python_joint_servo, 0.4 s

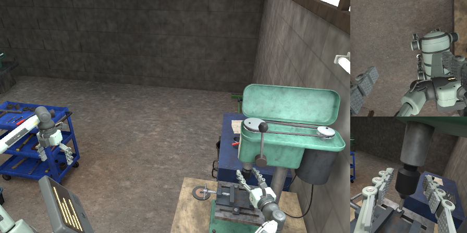R joints 33 128 -46 79 32 59 -90, 467 -618 1242, 92 39 0, 39 -92 0, 60. L joints -6 145 50 86 -29 115 -140, 356 215 1259, 0 0 -100, 0 -100 0, 116. Torso joints 291. Camera -408 -487 2010, 85 18 -50, 20 -98 0
right.servo_j([0.577, 2.236, -0.804, 1.371, 0.550, 1.035, -1.564])
right.gripper.move(0.060)
left.servo_j([-0.097, 2.538, 0.864, 1.498, -0.508, 2.010, -2.441])
left.gripper.move(0.116)
torso.move(0.291)

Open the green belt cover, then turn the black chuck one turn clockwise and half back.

right.servo_j([0.682, 2.374, -0.856, 1.653, 0.645, 0.636, -1.639])
left.servo_j([-0.098, 2.538, 0.864, 1.498, -0.508, 2.010, -2.441])
